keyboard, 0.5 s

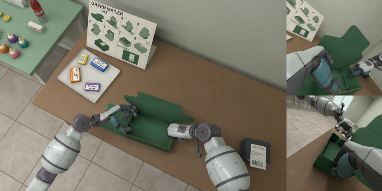R 159 1196 280, -6 100 3, -91 -7 40, 3, tips 22 42 152, 24 75 154, 9 56 80. L -50 1139 344, 86 37 -36, -38 -1 -92, 38, tips 23 -17 145, 23 -97 144, 9 -55 92. Base. Camera 1260, 0 92 40, 100 0 0

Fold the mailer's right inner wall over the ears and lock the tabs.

R> d1 r2 i1 j1 x3 L> a6 r14 i5 e2 j8 x1 thumb 0 -1 -2
